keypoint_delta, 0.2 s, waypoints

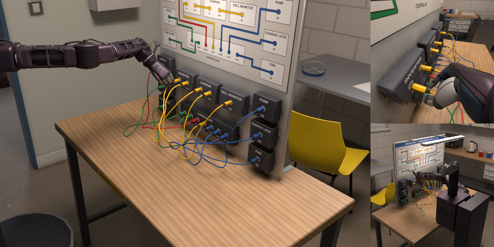R -59 524 1445, 40 80 45, 56 17 -81, 8, tips 13 25 104, 13 54 105, 5 36 62, -8 34 55, -18 32 50. Base. Camera 1568, 0 45 89, 100 0 0

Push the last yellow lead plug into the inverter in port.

R500502501502501495497499503t500503500i501495500m500500500r500501501l500500500
